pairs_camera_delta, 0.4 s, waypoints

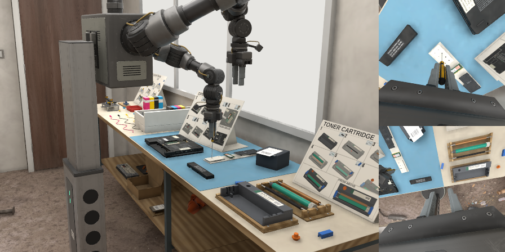R 195 -175 1616, 0 97 24, 48 21 -85, 30. L 114 41 2003, 0 97 24, 46 -21 86, 14. Base. Camera 1457, 0 -97 -24

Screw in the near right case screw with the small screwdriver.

R: position x=+0 y=+0 z=+0 | L: position x=+0 y=-16 z=-3 rotation rx=-0.1 ry=-0.1 rz=+0.5 grip=-14 | base forward=+0 left=+0 turn_left=-0.1
